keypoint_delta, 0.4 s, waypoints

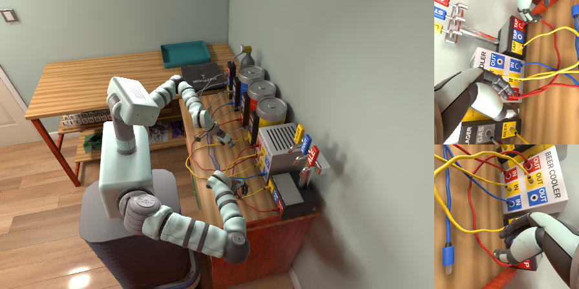R 102 1020 661, 29 93 -20, 62 -2 78, 20, tips 12 23 104, 20 56 105, 5 55 105. L 39 938 893, 18 93 31, -90 3 43, 21, tips 13 -23 104, 20 -56 105, 5 -56 105. Base. Camera 1114, -1 72 69, 100 1 0

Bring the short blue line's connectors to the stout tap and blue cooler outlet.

R483499487460504493490502469t500500500i500501500m500501500 L476499511471503487470501521t500500500i500499500m500500500 B500500500
